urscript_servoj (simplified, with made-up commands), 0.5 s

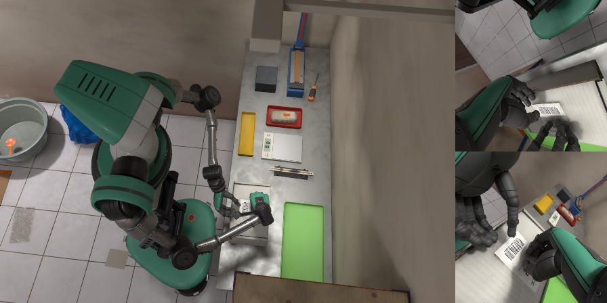R joints 34 19 -44 76 70 -78 -70, 431 -26 101, 0 0 -100, -20 98 0, 13, tips 18 35 122, 21 62 124, 4 64 123, -12 69 122, -27 71 109. L joints 44 31 -86 114 -151 63 101, 351 -36 117, 81 -14 -56, 56 45 70, 19, tips 15 -31 124, 21 -69 125, 4 -62 125, -12 -62 122, -27 -65 109. Torso joints 455. Base. Camera 384 -639 1687, -5 48 -87, 99 10 0
right: servoj([0.6011, 0.3272, -0.7644, 1.3306, 1.2279, -1.3650, -1.2304])
right: rq_move(219)
right: set_thumb([0.018, 0.035, 0.122])
right: set_index([0.021, 0.062, 0.124])
right: set_middle([0.004, 0.064, 0.123])
right: set_ring([-0.012, 0.069, 0.122])
right: set_little([-0.027, 0.071, 0.109])
left: servoj([0.7595, 0.5425, -1.4973, 1.9981, -2.6420, 1.1060, 1.7564])
left: rq_move(204)
left: set_thumb([0.015, -0.031, 0.124])
left: set_index([0.021, -0.069, 0.125])
left: set_middle([0.004, -0.062, 0.125])
left: set_ring([-0.012, -0.062, 0.122])
left: set_little([-0.027, -0.065, 0.109])
set_torso([0.455])
set_base([0.000, 0.000, 0.0000])

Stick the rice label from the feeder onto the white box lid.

right: servoj([0.6004, 0.3174, -0.7715, 1.2927, 1.2226, -1.3551, -1.2517])
right: rq_move(185)
right: set_thumb([0.015, 0.026, 0.124])
right: set_index([0.021, 0.067, 0.126])
right: set_middle([0.004, 0.067, 0.125])
left: servoj([0.7580, 0.5431, -1.4988, 2.0013, -2.6423, 1.1076, 1.7603])
left: rq_move(212)
left: set_index([0.021, -0.063, 0.126])
left: set_middle([0.004, -0.061, 0.125])
set_base([0.000, 0.000, 0.0001])
